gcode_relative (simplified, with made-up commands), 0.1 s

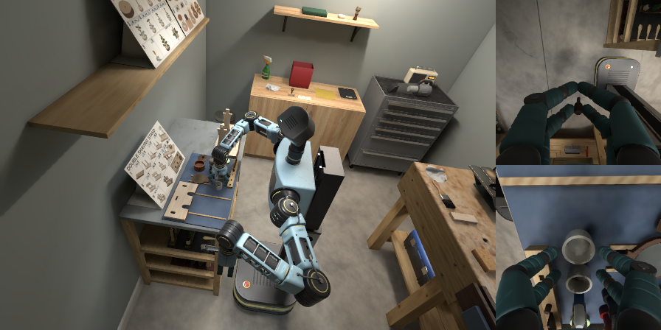R 396 -175 47, 0 -7 -100, 100 -2 0, 51, tips 18 -34 131, 19 33 131, -19 33 131, -19 -33 131. L 261 418 219, 0 1 -100, 0 -100 -1, 0, tips 19 6 130, 19 -7 130, -19 -13 131, -19 12 131. Base. Camera 229 875 1155, 1 -74 -67, -99 -11 11

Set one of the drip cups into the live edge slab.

T1 G91 G1 X0.0 Y0.0 Z0.0 A0.0 B0.0 C0.0 S50.6
